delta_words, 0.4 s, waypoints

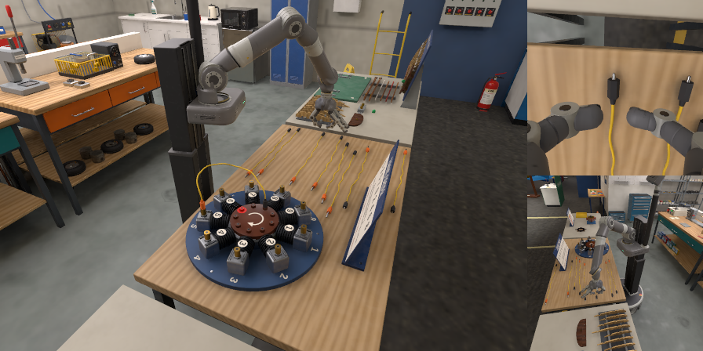R 334 748 1606, 3 100 -1, 90 -3 -42, 24, tips 0 -25 158, 30 122 159, 0 22 160, -30 125 157. Base. Camera 1644, 0 56 83, 100 0 0

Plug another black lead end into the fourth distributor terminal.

R right 5 down 51 away 8 ccw 1 close 1t500500500i500503497m500500500r500499500 B500500500
